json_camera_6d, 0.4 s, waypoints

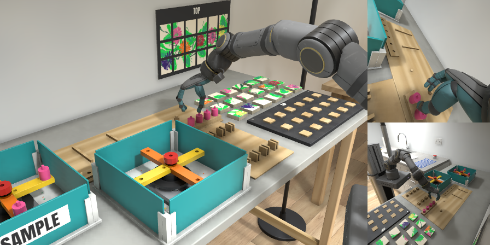R 23 -42 1035, 1 90 43, -94 -15 32, 33, tips 12 17 104, 20 62 105, 6 62 105. Base. Camera 478, 0 -90 -43
{"arm": {"position": [0.023, -0.042, 1.035], "rotation": [-0.353, 0.406, -0.843, -0.936, -0.147, 0.321], "gripper": 0.033, "thumb": [0.012, 0.017, 0.104], "index": [0.020, 0.062, 0.105], "middle": [0.006, 0.062, 0.105]}, "base": [0.000, 0.000, 0.000]}

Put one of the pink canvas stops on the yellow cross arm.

{"arm": {"position": [0.023, -0.015, 1.048], "rotation": [-0.353, 0.408, -0.842, -0.935, -0.149, 0.321], "gripper": 0.033, "thumb": [0.013, 0.017, 0.104], "index": [0.020, 0.062, 0.105], "middle": [0.006, 0.061, 0.105]}, "base": [0.000, 0.000, 0.000]}
